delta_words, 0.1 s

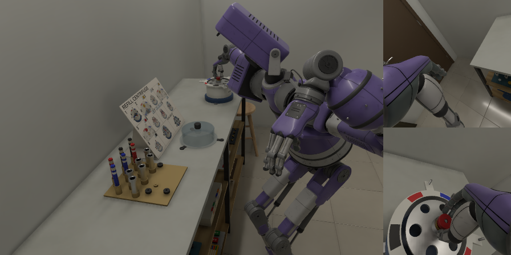R 136 583 1862, 0 100 0, -56 0 83, 34, tips 15 22 124, 23 72 125, 6 71 125, -10 40 66. L 191 391 585, 0 100 0, 75 0 66, 96, tips 15 12 123, 21 -106 124, 4 -106 125, -13 -107 122. Base. Camera 731, -3 45 89, 100 7 0

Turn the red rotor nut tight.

R left 1 tipaway 0 open 1t500500500i500500500m500501500r500500500 L right 0 B500500500
